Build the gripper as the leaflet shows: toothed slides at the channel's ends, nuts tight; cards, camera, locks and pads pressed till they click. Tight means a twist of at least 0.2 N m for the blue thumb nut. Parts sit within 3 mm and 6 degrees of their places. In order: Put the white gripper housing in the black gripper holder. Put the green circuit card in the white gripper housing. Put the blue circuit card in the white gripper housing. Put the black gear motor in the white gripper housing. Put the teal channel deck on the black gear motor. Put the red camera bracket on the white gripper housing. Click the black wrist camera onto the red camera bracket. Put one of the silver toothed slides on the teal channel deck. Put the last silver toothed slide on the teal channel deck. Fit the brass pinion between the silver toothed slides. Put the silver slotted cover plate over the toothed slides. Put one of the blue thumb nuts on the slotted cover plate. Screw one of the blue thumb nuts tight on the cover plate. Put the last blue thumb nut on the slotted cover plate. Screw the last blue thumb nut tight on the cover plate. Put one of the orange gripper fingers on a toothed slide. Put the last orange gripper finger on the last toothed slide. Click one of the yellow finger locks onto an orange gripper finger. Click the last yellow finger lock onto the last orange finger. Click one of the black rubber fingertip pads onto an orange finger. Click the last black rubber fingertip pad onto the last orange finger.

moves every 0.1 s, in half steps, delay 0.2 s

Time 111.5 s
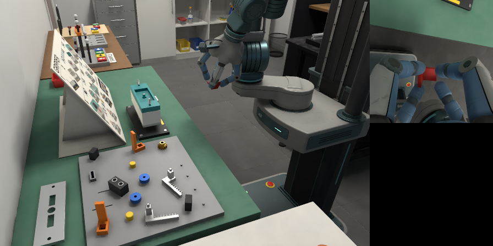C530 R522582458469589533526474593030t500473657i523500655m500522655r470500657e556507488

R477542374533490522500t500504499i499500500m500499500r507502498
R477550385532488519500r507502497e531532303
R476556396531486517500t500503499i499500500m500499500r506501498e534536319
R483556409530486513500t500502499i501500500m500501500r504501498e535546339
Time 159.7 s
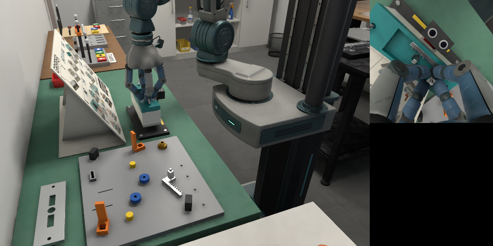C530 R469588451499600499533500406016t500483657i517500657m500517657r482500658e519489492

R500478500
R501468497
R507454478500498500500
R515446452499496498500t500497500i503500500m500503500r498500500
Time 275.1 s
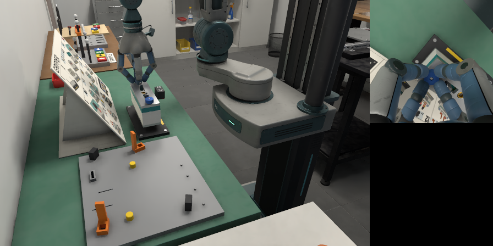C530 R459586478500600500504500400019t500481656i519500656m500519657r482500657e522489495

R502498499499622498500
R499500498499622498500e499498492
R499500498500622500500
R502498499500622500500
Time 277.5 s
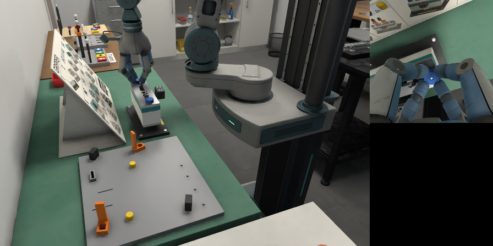C530 R459586478501600500571500570019t500481656i520500657m500519657r481500657e524490476

R498498501499378498500t500497501i504500501m500505501r495500501e496498537
R500500500499378498500t500497502i503500501r496500501
R503500501500378500500
R500500500498378501500t500498501
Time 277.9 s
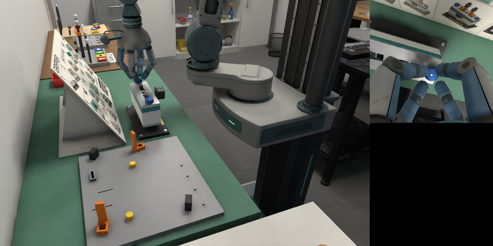C530 R459583478500600500491500600025t500478656i523500657m500523657r478500657e525490484

R500500500498378501500i501500500m500501500r499500500
R498500501500378500500t500499500
R500500500500378500500
R500500500500378500500
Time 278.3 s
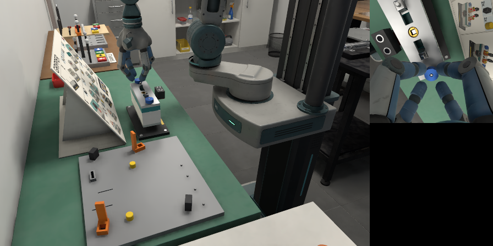C530 R459583478500600500417500556030t500476658i524500657m500524657r476500657e525489489

R500500500500378500500
R500500500500378500500
R500500500500378500500
R500500500500378500500
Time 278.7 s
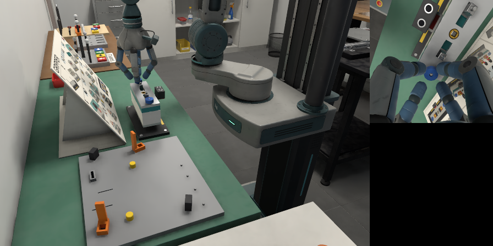C530 R459583478500600500404500471030t500475657i525500657m500525657r475500657e524489492

R500500500500378500500
R500500500500378500500
R500500500500378500500
R500500500500378500500
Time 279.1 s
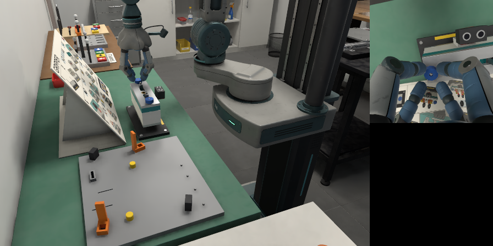C530 R459583478500600500462500408030t500475657i525500657m500525657r475500657e523489495

R500500500500378500500
R500506500500378500500
R502512499500378500500t500505500i495500500m500495500r505500500
R500514500500378500500
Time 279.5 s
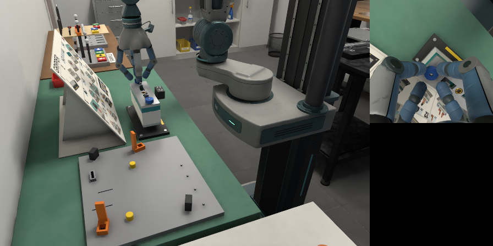C530 R459583478501600500548499412030t500475657i525500657m500525657r475500657e522489496

R500514500499394503500t500505500i495500500m500495500r505500500
R500510500499476503500t500501500i499500500m500499500r501500500
R500504500500566500500t500507497i489500495m500489495r510500495
R500502500502612499500t500514492i479500488m500479488r521500488e498500501
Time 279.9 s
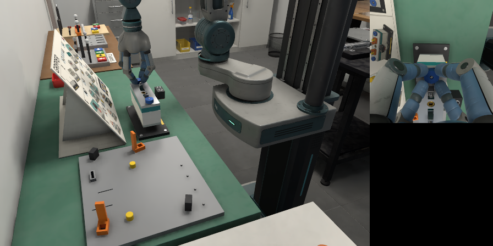C530 R459586478500600500595500470022t500479658i521500658m500521658r480500658e521489497

R500500500500622500500t500518490i473500483m500473484r527500484
R500498500500624500500r525500485
R500498500500624500500i474500485
R502498499500622500500m500475485
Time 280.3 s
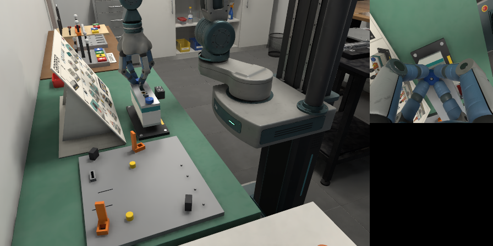C530 R459586478500600500547500412018t500482656i519500656m500519657r482500656e521489496

R502498499500622500500
R500498500500622500500
R499498498500622500500
R499498498500622500500
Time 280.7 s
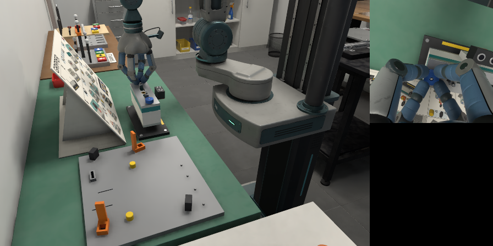C530 R459586478500600500471500404018t500482656i519500656m500518656r482500656e522489495

R499498498499622498500
R499498498499622498500
R499498498500622500500e503500490
R499498498500622500500
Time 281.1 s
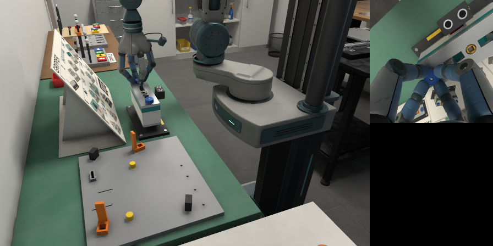C530 R459586478500600500408500462018t500482656i519500656m500518656r482500656e522489492

R499498498500622500500
R499498498500622500500
R499498498500622500500
R499498498500622500500
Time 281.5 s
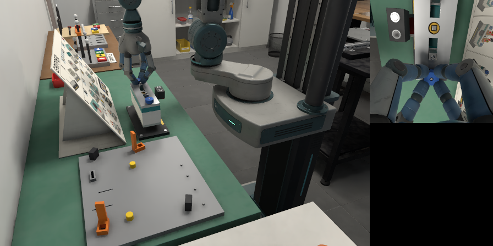C530 R459586478500600500418500557018t500482656i519500656m500518656r482500656e523489488

R499498498502622499500e503502478
R499498498502622499500
R500498500500622500500
R500498500501622502500
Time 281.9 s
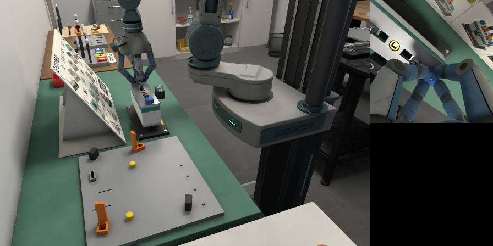C530 R459586478501600500492500600018t500482656i519500656m500519657r482500656e523490483

R500498500500614500500
R500498500500574500500
Re499498498
hold
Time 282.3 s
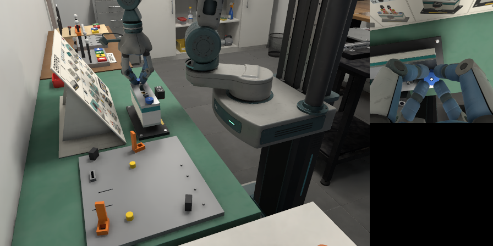C530 R459586478500600499568500573018t500482656i519500657m500518656r482500656e524490476

R500498500500500500500t500511495i481500490m500482490r517500491
Ri482500490
hold
R500496500t500506498i491500496m500491496r509500496
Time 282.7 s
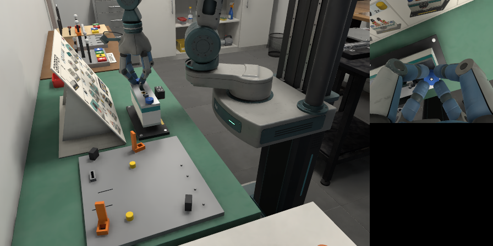C530 R459586478500600500572500569018t500481656i519500657m500519657r482500656e524490477

R499490498t500501500i499500500m500499500r501500500
R500484500500474500500t500498500i502500500m500502500r498500500
R500480500500428500500t500497499i503500499m500503499r497500499
R500484500500394500500
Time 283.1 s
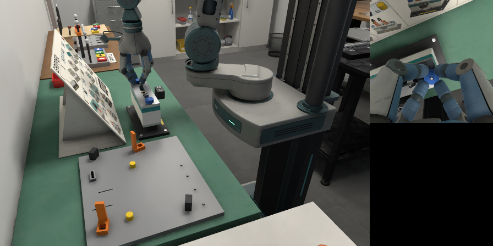C530 R459585478500600500568500574021t500480657i520500657m500520657r481500657e525490477

R500494500500384500500t500497500i503500500m500503500r497500500
R500500500500382500500t500497501i502500501m500503501r497500501e497500535
R500500500500382500500i502500501
R501500502500382500500r498500501
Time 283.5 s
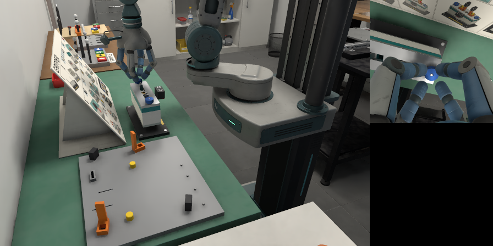C530 R459583478500600500494500600027t500477657i523500657m500523657r477500656e525490483

R500500500500380500500
R500500500499380498500
R500500500499382498500
R500500500498382501500
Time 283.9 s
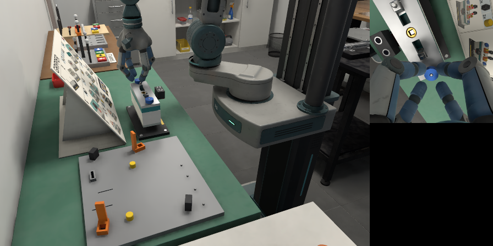C530 R459583478500600501427499568030t500475657i524500657m500524657r476500657e525490487

R500500500498382501500
R500500500500382500500
R500500500500382500500
R500502500500382500500
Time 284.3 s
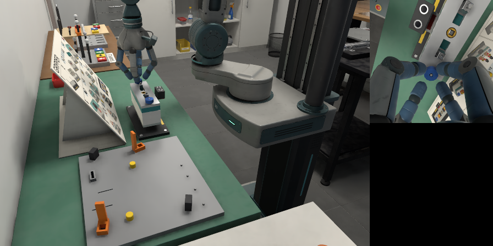C530 R459583478500600500401500489030t500475657i524500657m500524657r476500657e524489491

R500508500500382500500
R500514500500382500500t500505500i495500500m500495500r505500500
R500516500500382500500
R500512500500406500500t500505500i495500500m500495500r505500500
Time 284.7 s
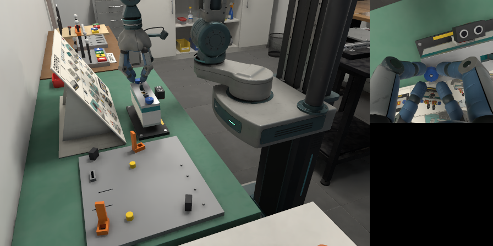C530 R459585478500600500453500412028t500476657i524500657m500524657r476500657e522489494

R500506500500452500500t500501500i499500500m500499500r501500500
R499502498500508500500t500507497i490500495m500490495r511500495
R500500500500556500500t500513492i479500488m500480488r521500488
R500500500500582500500t500516491i476500486m500476486r524500486e502500499
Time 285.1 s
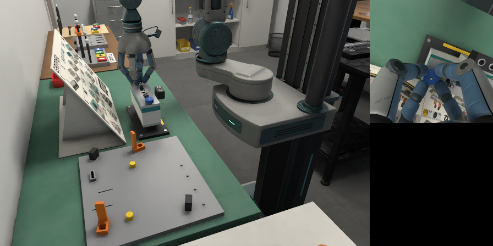C530 R459586478501600500489500401021t500480657i520500657m500520657r480500657e521489495

R500500500501592502500t500517491i474500485m500475485r526500485
R500498500500594500500t500516491i475500485r525500485
R500498500500594500500
R500498500500592500500
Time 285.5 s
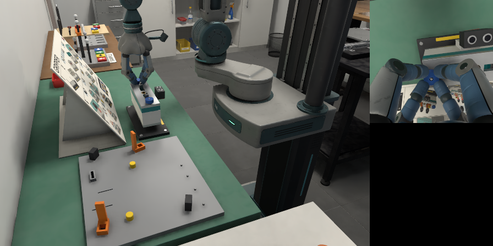C530 R459586478500600500432500427018t500481656i518500656m500518656r482500657e522489494

R499498498500592500500
R499498498500572500500t500514493i478500488m500479488r522500487
R500498500500538500500t500510495i483500491m500483491r517500490
Rt500512494i480500489m500480489r520500488
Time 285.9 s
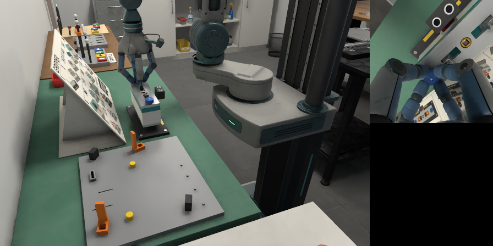C530 R459586478500600500402500479018t500481656i518500656m500518656r481500657e522489491

Rt500514492i477500487m500478487r523500486
Rt500516492i475500485m500475486r526500485
R500498500500504500500
R499498498500526500500m500475485r525500485
R499498498500550500500e497500499
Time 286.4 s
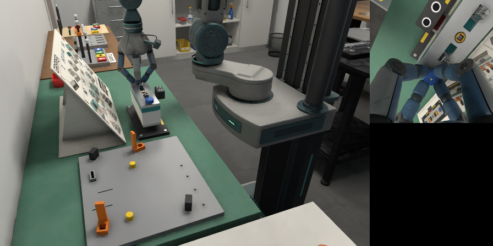C530 R459586478500600500401500484018t500481656i519500656m500518656r481500656e522489491

R500498500500562500500
R500498500500564500500
R500498500500566500500
R500498500500566500500
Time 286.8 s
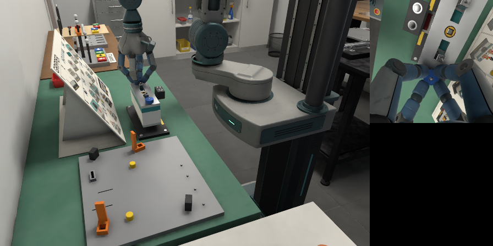C530 R459586478500600500402500518018t500481656i519500656m500518656r481500656e522489490

R500498500500566500500
R499498498500566500500
R499498498500566500500
R499498498500562500500
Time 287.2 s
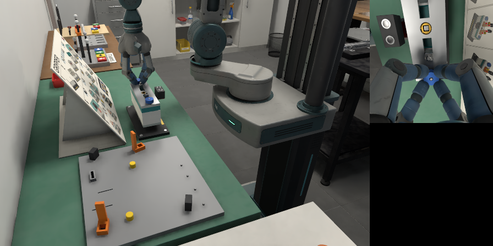C530 R459586478500600500420500560018t500481656i519500656m500518656r481500656e523489488

R500500500500494500500
hold
hold
hold
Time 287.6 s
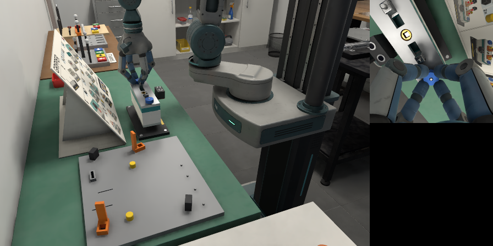C530 R459586478500600500431500572018t500481656i518500656m500518656r481500656e523489487

hold
Rt500514493i479500488m500479488r522500487
Rt500506498i491500496m500491496r510500496
Rt500499500i501500500m500501500r499500500
Rt500498500i502500500m500502500r498500500
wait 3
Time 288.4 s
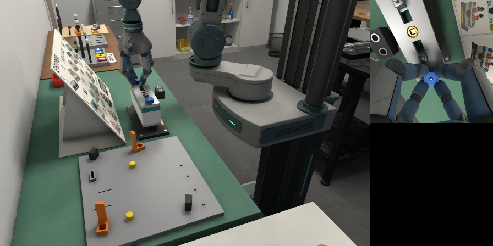C530 R459586478500600500430500571023t500479657i521500657m500521657r479500657e523489487

R500494500
R500488500
R500478500
R501468497
R499458473t500499500i501500500m500501500r499500500
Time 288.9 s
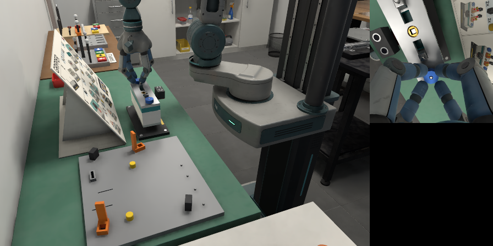C530 R459584478500600500430500571023t500479656i521500657m500521657r479500657e524489487

R499454441500496500500t500499501i502500501m500502501
R496456410500490500500t500498501r498500501
R497462395500484500500
R496474387499478498500
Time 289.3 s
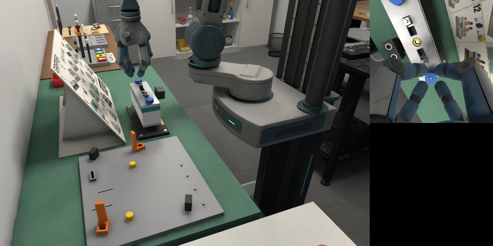C530 R459575467499600500428500569025t500478657i522500657m500522657r478500657e526490485

R497484382499476498500i501500500m500501500
R497492382500474500500
R499496382500472500500
R499498382500470500500e452496449
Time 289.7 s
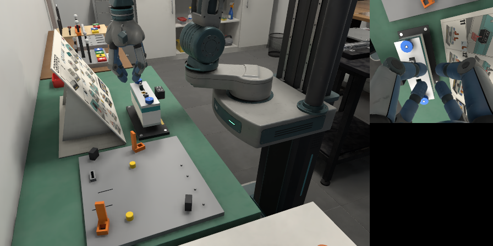C530 R458571443500600500417500556027t500477657i523500657m500523657r477500658e519489478

R496500381498470501500
R497502382498468501500
R497504382498468501500
R497510382498468501500
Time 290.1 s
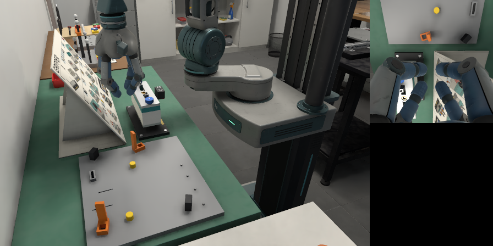C530 R457571418500600500407500536027t500477657i523500657m500523657r477500658e509489465

R497516382498470501500
R498524384500470500500
R496530387500472500500
R497540389498474501500
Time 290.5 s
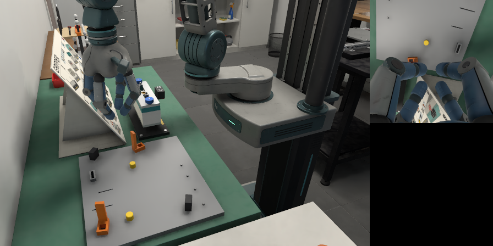C530 R457574393500600501401500514027t500477657i523500657m500523657r477500658e501491447

R498546391496474501500
R497550393498476501500
R495552396498480501500
R496548404498486501500
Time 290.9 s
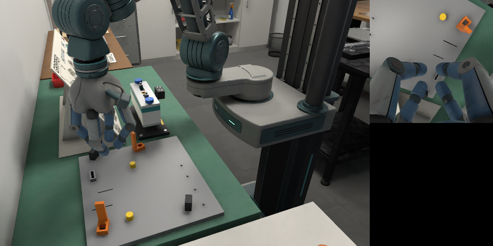C530 R456583370501600501400501496027t500477657i523500657m500523657r477500658e495498427

R497540418
R496530440
R496522459
R497510480
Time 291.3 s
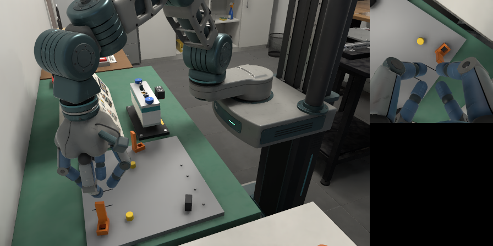C530 R456592352501600501401501489027t500477657i523500657m500523657r477500658e492507411

R500504494
hold
hold
hold
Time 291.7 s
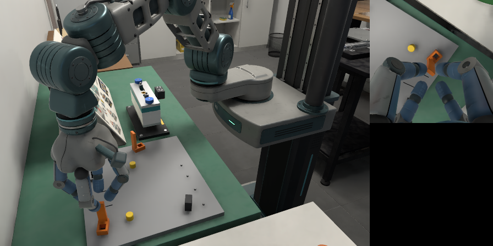C530 R455593350501600500401501489027t500477657i523500657m500523657r477500658e492509409

hold
R500510500501498502500
R502522499t500505500i495500500m500495500r505500500
R504528499
R502524499t500505500i495500500m500495500r505500500
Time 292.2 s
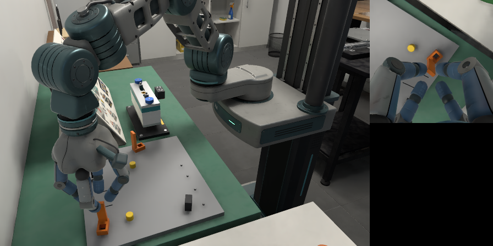C530 R455595350500600500401500489025t500478657i522500657m500522657r478500658e492509408

R500516500498500501500t500505500i495500500m500495500r505500500
R500508500t500505500i495500500m500495500r505500500
Rt500501500i495500500m500498500r505500500
R500504500i495500500m500500499r506500500
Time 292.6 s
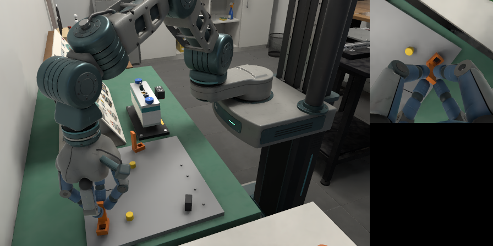C530 R456599350499600500401499489014t500484658i516500657m500517658r484500658e491510408

Rt500500499i495500500m500500499r506500500
Ri495500500r501500499
Rt500505498i495500497m500493497r506500496
Rt500512494i485500490m500483491r516500490
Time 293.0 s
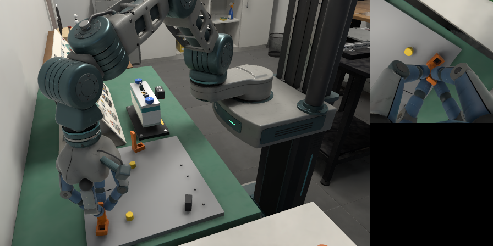C530 R456599350499600500401499489016t500483658i512500658m500518658r488500658e491510408

Rt500514493i482500488m500479489r520500488
Rm500481490
R500498500t500512494
R500492500
